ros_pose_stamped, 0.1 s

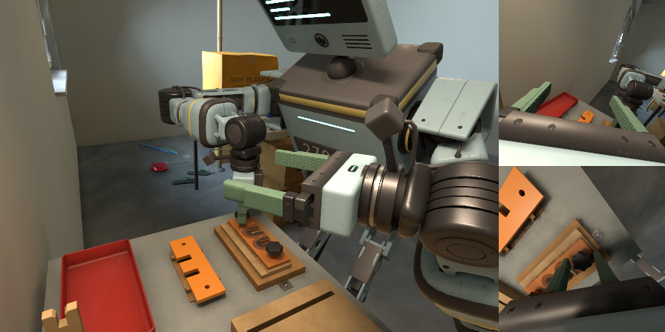R 388 -56 65, 1 0 -100, -66 -75 0, 44. L 565 182 306, 29 -96 -7, -96 -29 1, 110. Base. Camera 800 417 453, -62 -68 -38, -75 66 4
right_pose: {position: {x: 0.3885, y: -0.0564, z: 0.0652}, orientation: {x: -0.935, y: 0.355, z: -0.004, w: 0.001}}
right_gripper: {position: 0.0440}
left_pose: {position: {x: 0.5648, y: 0.1821, z: 0.3065}, orientation: {x: 0.589, y: -0.435, z: 0.545, w: 0.408}}
left_gripper: {position: 0.1100}
base: {forward: 0.0000, left: 0.0000, turn_left: 0.000}

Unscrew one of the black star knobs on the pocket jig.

right_pose: {position: {x: 0.3884, y: -0.0565, z: 0.0612}, orientation: {x: -0.933, y: 0.359, z: -0.004, w: 0.000}}
left_pose: {position: {x: 0.5650, y: 0.1822, z: 0.3065}, orientation: {x: 0.589, y: -0.435, z: 0.545, w: 0.408}}
base: {forward: 0.0000, left: 0.0001, turn_left: 0.000}
